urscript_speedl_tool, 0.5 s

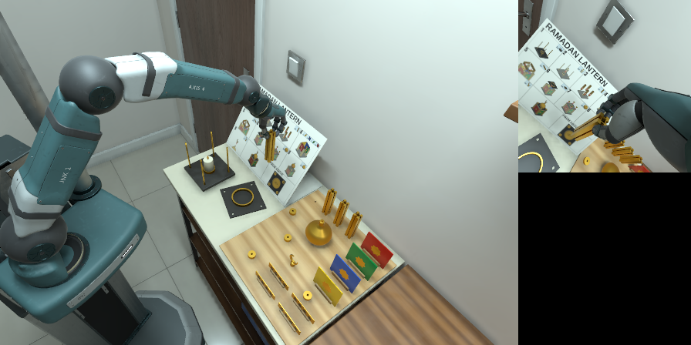R 56 648 771, 0 100 0, 78 0 63, 17, tips 15 31 124, 24 63 126, 6 63 125. Base. Camera 943, 2 73 68, 100 -3 0

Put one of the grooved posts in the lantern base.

speedl(in_tool([0.000, 0.000, 0.000, 0.00, 0.00, 0.00]), a=5)
rq_move(249)
set_thumb([0.000, 0.000, 0.000])
set_index([0.000, 0.000, 0.000])
set_middle([0.000, 0.000, 0.000])
set_base([-0.274, 0.002, -0.032])
